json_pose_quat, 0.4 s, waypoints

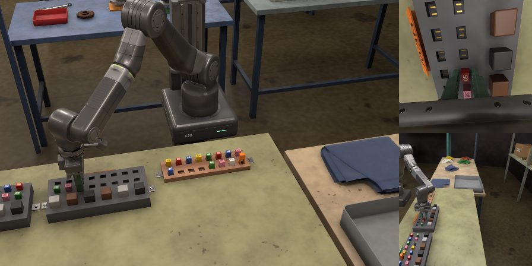R 453 -467 55, 0 0 -100, 100 -1 0, 21. Base. Camera 1478 -338 971, -78 18 -60, 23 97 0
{"arm": {"position": [0.453, -0.467, 0.055], "rotation": [0.001, -0.711, -0.704, 0.001], "gripper": 0.021}, "base": [0.000, 0.000, 0.000]}

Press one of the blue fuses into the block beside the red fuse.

{"arm": {"position": [0.453, -0.465, 0.070], "rotation": [0.002, -0.711, -0.703, -0.001]}}
